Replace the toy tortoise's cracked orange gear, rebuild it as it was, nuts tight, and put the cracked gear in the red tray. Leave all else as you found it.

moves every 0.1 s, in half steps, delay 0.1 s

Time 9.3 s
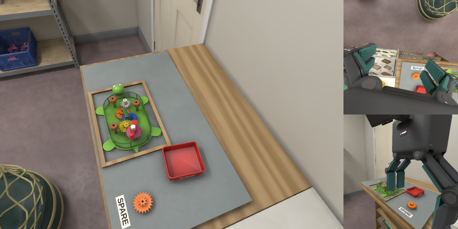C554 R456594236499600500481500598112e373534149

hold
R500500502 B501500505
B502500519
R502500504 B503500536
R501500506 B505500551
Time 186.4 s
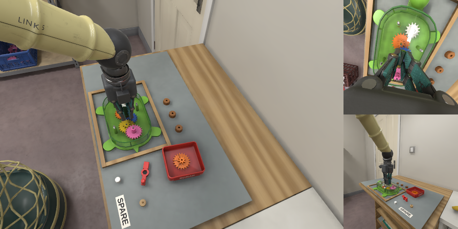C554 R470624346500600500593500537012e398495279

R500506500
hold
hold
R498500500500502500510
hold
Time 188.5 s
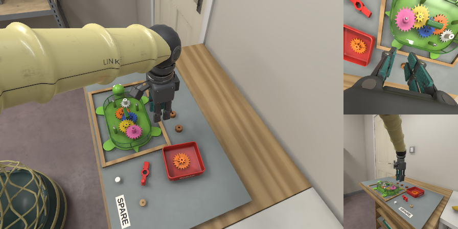C554 R499618342500600500457500590031e429520252

R557516495498400498500
R551530495500400500500
R535544495500414500503
R518550500500438498500e525544490
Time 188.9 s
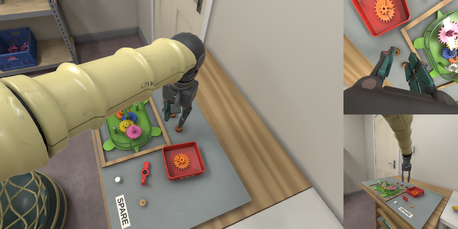C554 R511622341499600500407499536035e439533250

R504538502500464498500
hold
hold
hold
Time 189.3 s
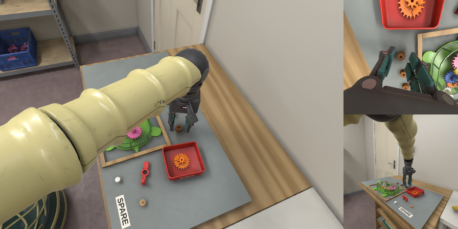C554 R514630341500600500400500506038e443540249

hold
hold
R498518502
R498532502
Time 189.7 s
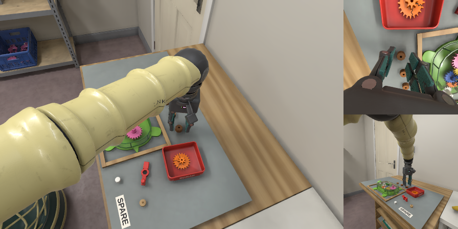C554 R514630341500600500400500506038e443540249

R498528502
R498514500
R498504500
hold
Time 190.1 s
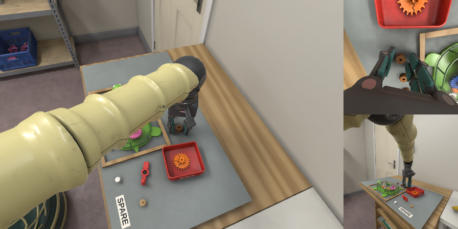C554 R513635341500600500400500506038e444541249

R500500502500500500462
hold
hold
hold
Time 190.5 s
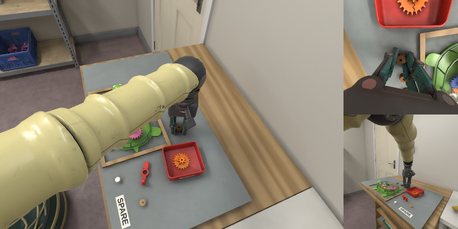C554 R514635341500600500400500506023e444541249

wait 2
R498466500
R498436500500494500500
R492428499500468500500e492486483
R482444498500440500500e497496474
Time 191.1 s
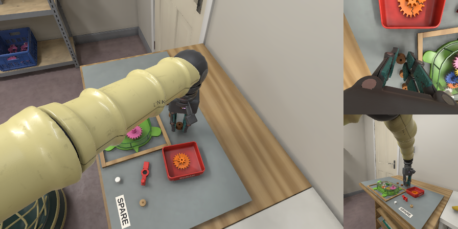C554 R514629341500600500400500505023e442539249

R464458495500420500500e496496461
R444464493500408500500e492496453
R431476491498404500500e493500447
R427490491498402500500e497506449
